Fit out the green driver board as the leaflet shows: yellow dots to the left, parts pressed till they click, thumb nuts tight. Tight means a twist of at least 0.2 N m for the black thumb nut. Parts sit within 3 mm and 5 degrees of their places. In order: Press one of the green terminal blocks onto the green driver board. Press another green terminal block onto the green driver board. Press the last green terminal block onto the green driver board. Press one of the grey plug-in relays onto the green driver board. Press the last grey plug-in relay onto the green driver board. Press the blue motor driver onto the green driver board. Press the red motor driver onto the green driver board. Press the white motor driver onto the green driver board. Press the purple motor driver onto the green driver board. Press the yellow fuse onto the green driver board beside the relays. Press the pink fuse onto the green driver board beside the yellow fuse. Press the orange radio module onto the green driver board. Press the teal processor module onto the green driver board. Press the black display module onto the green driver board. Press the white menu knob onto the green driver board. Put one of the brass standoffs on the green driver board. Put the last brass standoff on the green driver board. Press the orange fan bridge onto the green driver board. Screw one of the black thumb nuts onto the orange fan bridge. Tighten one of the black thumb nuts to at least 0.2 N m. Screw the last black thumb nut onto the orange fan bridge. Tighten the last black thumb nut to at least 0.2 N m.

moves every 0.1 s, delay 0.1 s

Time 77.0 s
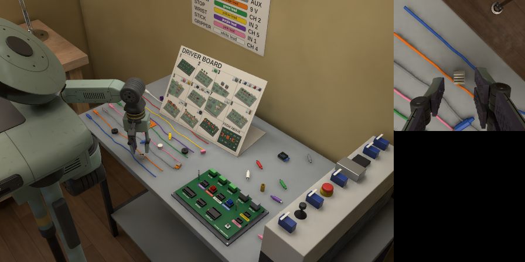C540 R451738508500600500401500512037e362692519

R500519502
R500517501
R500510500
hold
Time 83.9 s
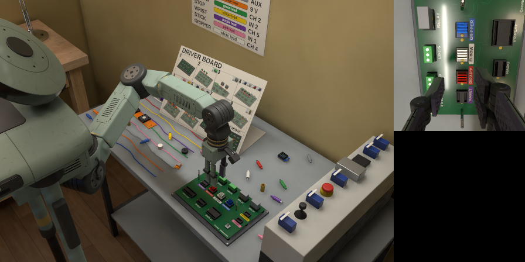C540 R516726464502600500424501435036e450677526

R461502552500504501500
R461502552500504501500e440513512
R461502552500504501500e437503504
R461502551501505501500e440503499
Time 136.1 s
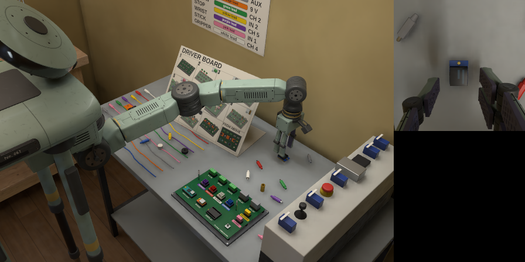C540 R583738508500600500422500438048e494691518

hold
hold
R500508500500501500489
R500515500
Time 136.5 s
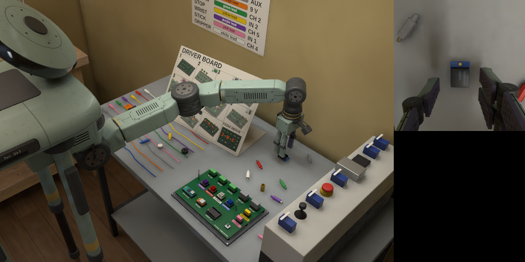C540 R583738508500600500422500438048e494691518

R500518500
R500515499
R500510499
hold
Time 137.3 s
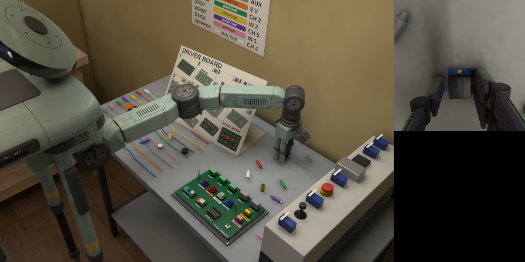C540 R583746508500600500421500438034e494695520

hold
hold
hold
hold
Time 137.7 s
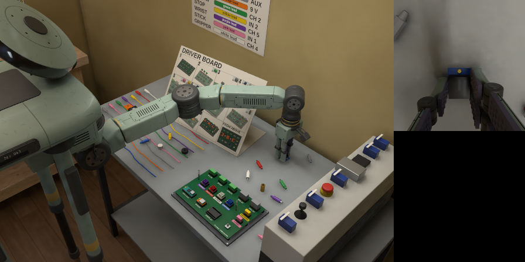C540 R583746508500600500421500438025e494695520

hold
hold
hold
R499491500
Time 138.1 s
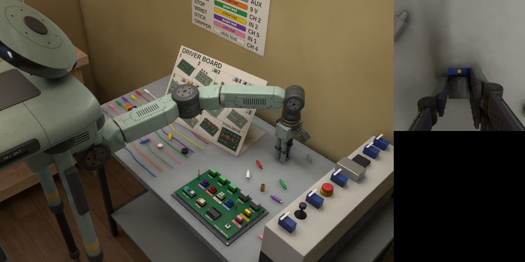C540 R583746508500600500421500438025e494695520

R497481497500501500500
R490470489500507500500
R482466480500516501500
R473473471500528501500
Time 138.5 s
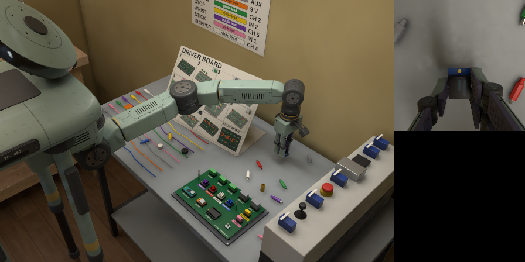C540 R580736505501600500417501444025e493691521

R468486465500538501500
R467496464500543501500
R469499466499544501500
R471500468499543501500
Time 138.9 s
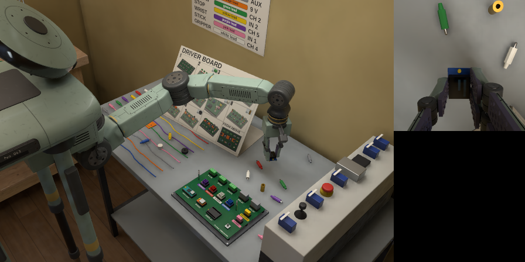C540 R566731491501600501400501497025e487687528

R472500470499543501500
R473500470499544501500e494496505
R473501471500544501500e495494503
R474500471500544501500e497497502
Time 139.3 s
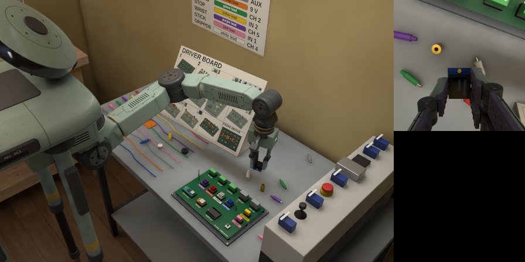C540 R554731479501600500418500557025e483687532

R474500471500544501500e500503501
R474500471499544501500
R474500471499544501500
R474500471500543501500e500491497
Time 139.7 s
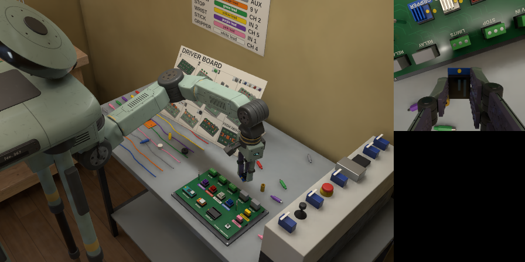C540 R542731467501600500470500595025e483687533

R472500470500543501500e501489495
R470499468500543501500
R470500467499543501500
R469501465500541500500
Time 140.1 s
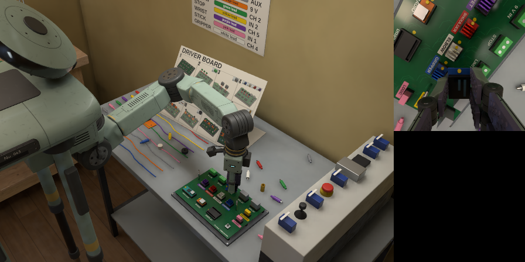C540 R529730454500600500534500594025e484685531

R468503466500537500500
R475507473500526501500
R483511481499515501500
R492511490499506501500
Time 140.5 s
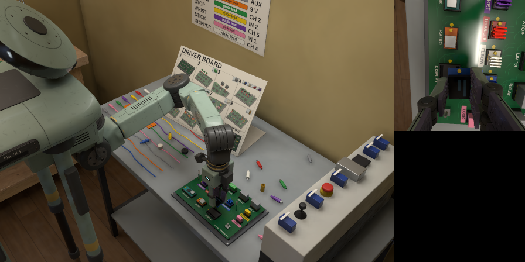C540 R516733442500600501573499568025e488688526

R496510496
R499506499500500500500
R500502500
hold
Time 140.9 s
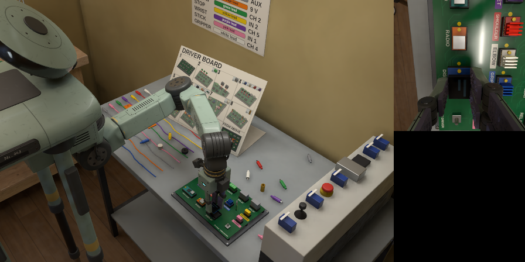C540 R515736440500600500575500566025e489690525

hold
R501503499
R502507497500500499500
R503508496
R502507497
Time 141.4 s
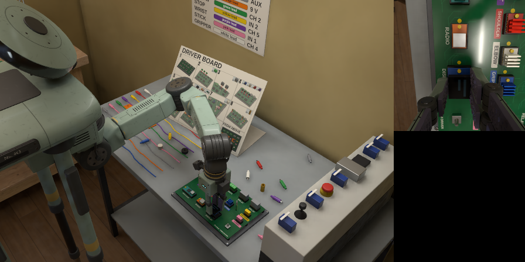C540 R515738439501600500575500566025e490691525

R501507499
R500508500
R500511501
R500513500
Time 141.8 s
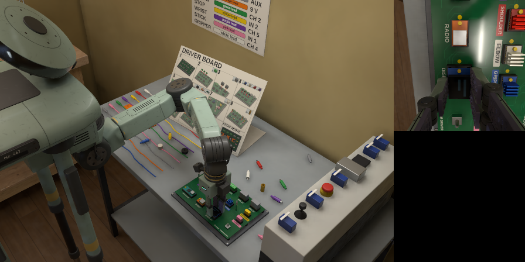C540 R516740439501600500575499566025e490692525

R500512500
R500511500
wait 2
R500505500
R500499500
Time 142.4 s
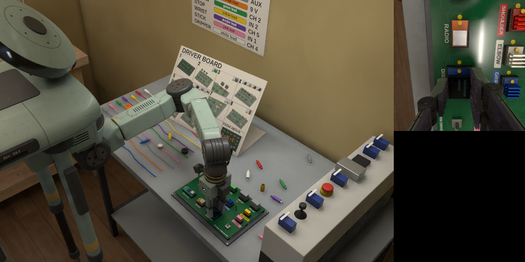C540 R516740439501600500575499566025e490692525

R500498500
hold
hold
R500498500501500500510
R500498500501500500508
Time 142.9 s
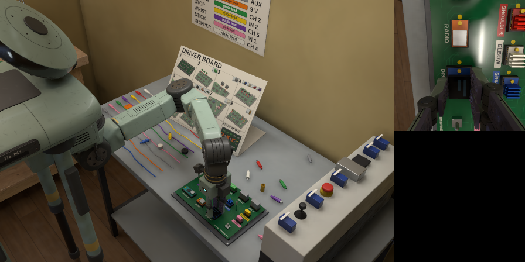C540 R516740439500600500575500566025e490692525

hold
hold
hold
hold
R500492500500500500509
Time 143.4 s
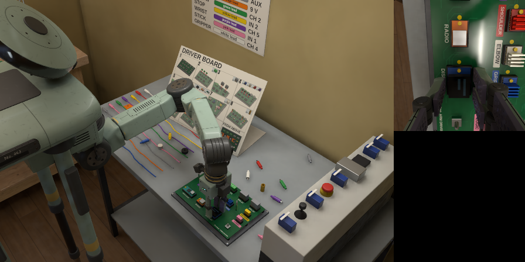C540 R516740439500600501575499566033e490691524

R499482501
R495471508500498500500
R488468517500494500500
R479479532500487500500
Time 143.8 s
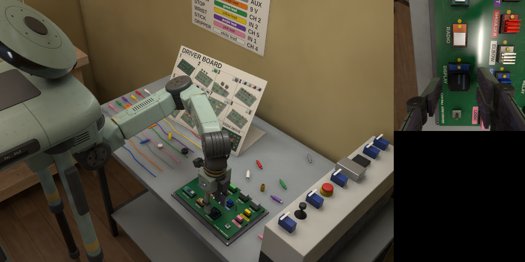C540 R515732440501600501574499567042e489688525

R471494545500481500500
R468503552499477501500
R467504553500474501500e439488543
R467505551500472501500e433483537
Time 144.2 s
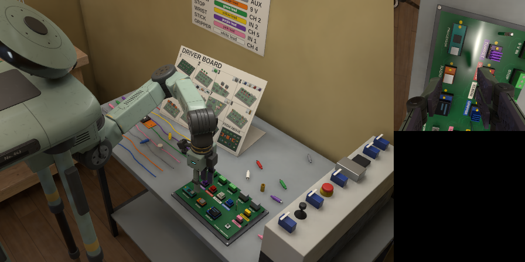C540 R505727458501600500555499583042e475686541

R466505552500470501500e431493533
R467505551500470501500e432504529
R468505552500470501500e429507523
R468505551500471501500
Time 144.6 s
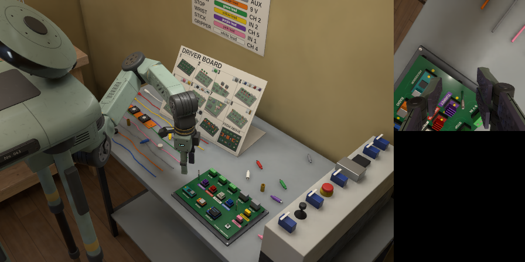C540 R492729480501600500516500599042e446683557

R467505551500471501500
R467504551500473501500e420500499
R468504551500475501500e419495491
R470505547500478501500e431503488
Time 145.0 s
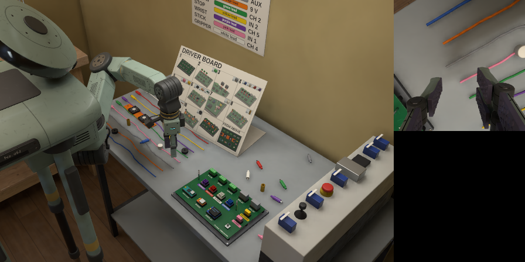C540 R479731503501600499474501596042e413686563

R474507541501483501500
R481510531501489501500
R489513518501494500500
R495513508
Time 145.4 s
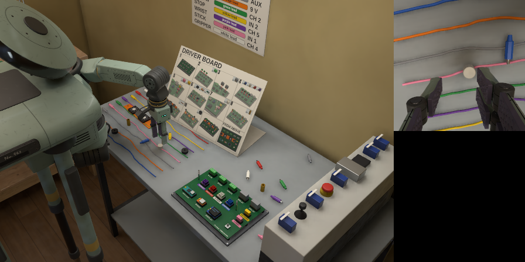C540 R469734521500600499450501586042e389690560

R498510503
R500505501
hold
hold
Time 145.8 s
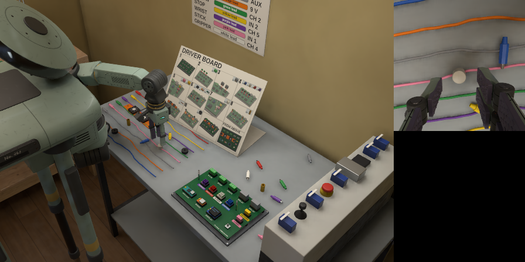C540 R467738523500600500448500585042e386693559

R500500500
R500502500500500500489
R500509500
R500516499499501500500
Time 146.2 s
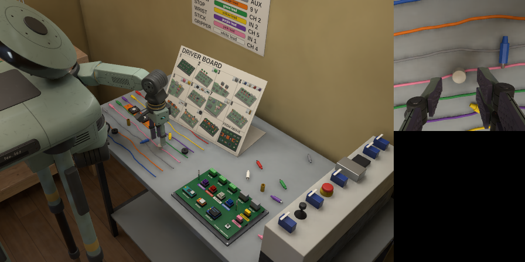C540 R467739523500600500448500585041e386693559

R500519499
R500518500
R500511500
R500503500
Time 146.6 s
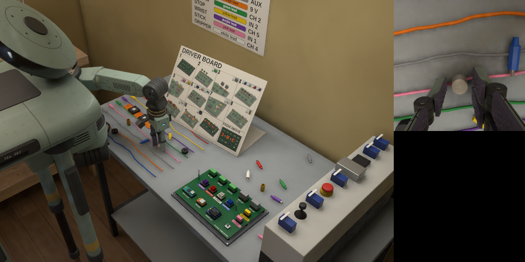C540 R467747523500600499449501586031e386697560

hold
R500500500500500500478
hold
hold
hold
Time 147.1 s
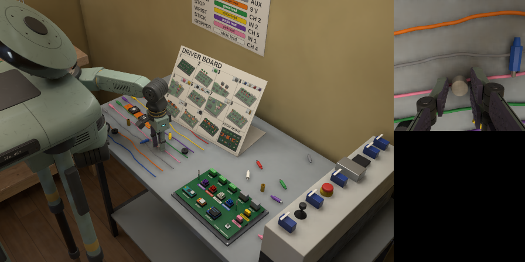C540 R467747523500600499449501586023e386698560

hold
hold
hold
hold
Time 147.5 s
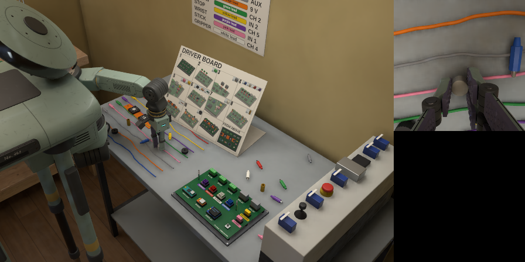C540 R467747523500600499449501586018e386698560

hold
hold
R500491500
R501481498
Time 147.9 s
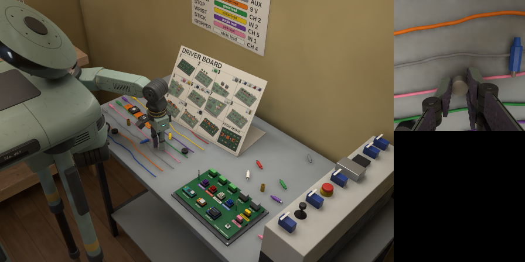C540 R467746523500600499449501586017e386698560

R506469491500501500500
R512464481500502500500
R522470467500505500500e542468506
R530482455500507500500e557467506
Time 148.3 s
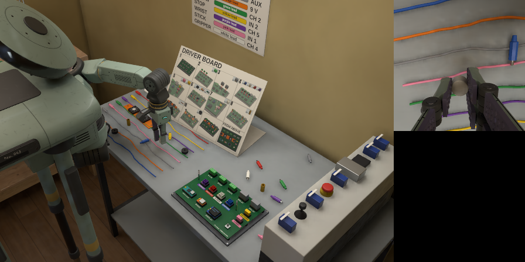C540 R471733517500600500450500587017e391690560

R534491449500509500500e567471504
R534496449499510500500e568477499
R535497447499510500500
R535498448499511499500e576495491
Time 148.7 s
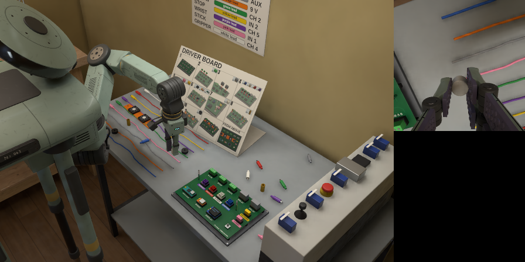C540 R484729495499600501463499593017e418677560

R535498447499512499500e577501486
R534498448499511500500e573499478
R534497447500511499500e573506473
R534497447499511499500e567508468
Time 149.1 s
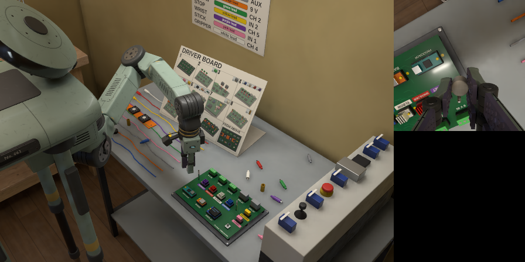C540 R498728472499600501479499598017e451674552

R535498448499511499500
R535498447500511499500
R534498448500511499500
R534499449499510499500
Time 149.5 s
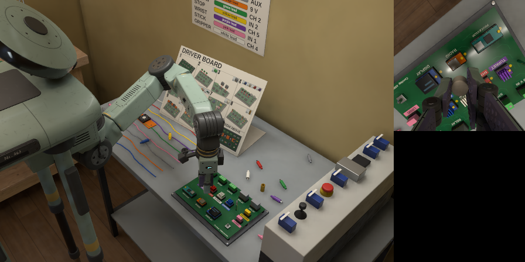C540 R511727449499600501495499600017e476675534

R532503453499508499500
R528509459499506499500
R519515472
R511519485500501499500
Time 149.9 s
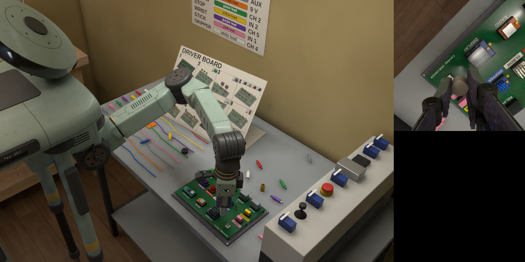C540 R523729429499600500506500600017e491676515

R505517495
R502512499
R500506500
hold
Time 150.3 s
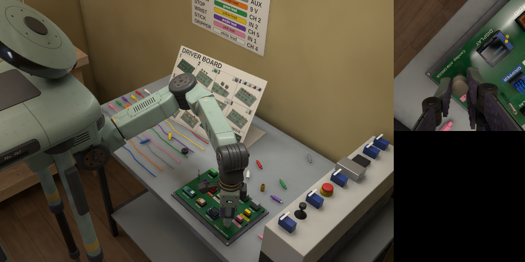C540 R524735426500600500506500600017e494679511

hold
hold
R501502500
R503504500500500499500
R504506500
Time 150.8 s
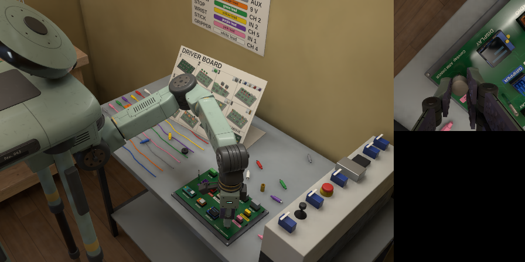C540 R525736426500600500506500600017e494679511

R503507500
R501507499
R500508500
R500509500
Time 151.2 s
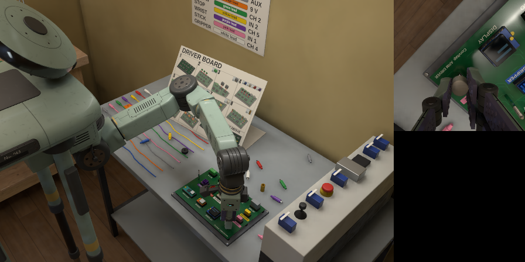C540 R525738426500600500506500600017e494680511

R500507500
R500508500
R500511501
R500512501
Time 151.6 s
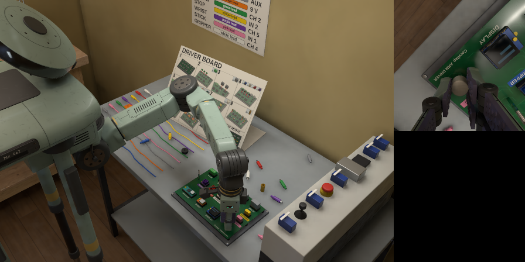C540 R525740426501600500506500600017e495681511

R501512501
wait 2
R501506501
R501500501
R500498501
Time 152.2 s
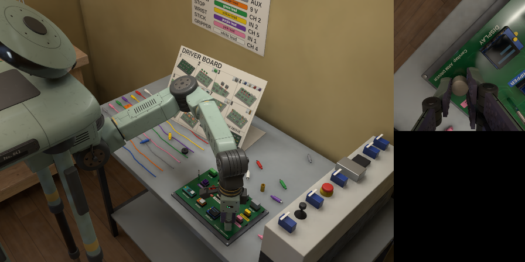C540 R525740426501600500506500600017e495682511

R500498500500500500500
hold
hold
R500498500501500500510
hold
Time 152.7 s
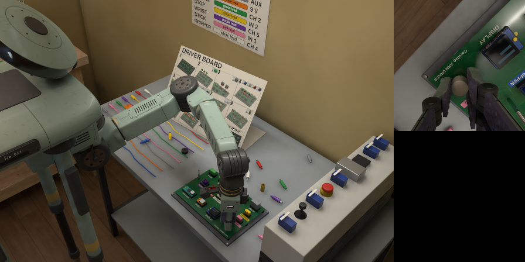C540 R525740426500600499506501600018e495682512

hold
hold
hold
hold
R500491500500500500508
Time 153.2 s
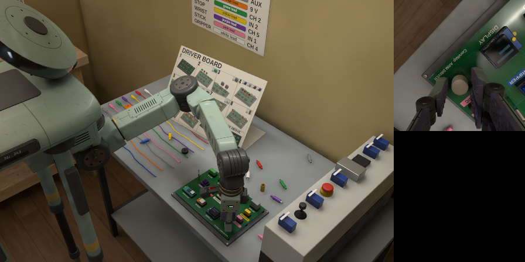C540 R525739426500600500506500600028e495681511

R499480502
R492470510499498500500
R483468521500496500500
R473479535500493500500
